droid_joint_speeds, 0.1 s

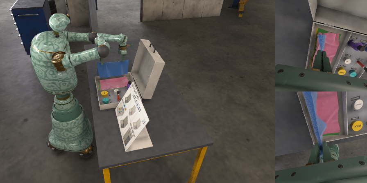R joints 112 16 -101 109 -106 95 -114, 389 -20 229, -1 0 -100, -8 -100 0, 10. L joints 94 -10 -72 39 116 -123 86, 580 -33 231, 0 1 -100, -8 -100 -1, 2. Torso joints 333. Base. Camera 149 -1635 1160, 27 74 -61, 94 -33 1

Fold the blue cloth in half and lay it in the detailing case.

[0.00, 0.00, 0.00, 0.01, 0.00, 0.00, 0.00, 0.93, 0.00, 0.00, 0.00, 0.01, 0.00, 0.00, 0.01, 1.00, 0.000, -0.015, -0.180, 0.00]
